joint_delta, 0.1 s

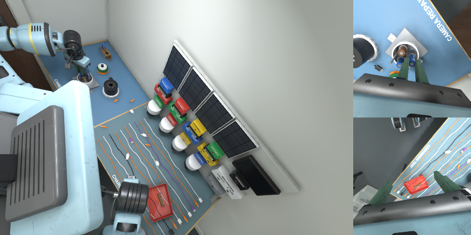R joints 148 21 -86 101 -63 97 -97, 430 -46 250, 0 0 -100, 0 100 0, 110. L joints 115 142 -82 125 -84 89 -129, 124 599 89, 0 1 -100, -92 39 0, 17. Torso joints 329. Base. Camera 385 -59 940, 29 45 -84, 95 -2 32

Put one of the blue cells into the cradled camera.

L501500490501494492500490 B500500500
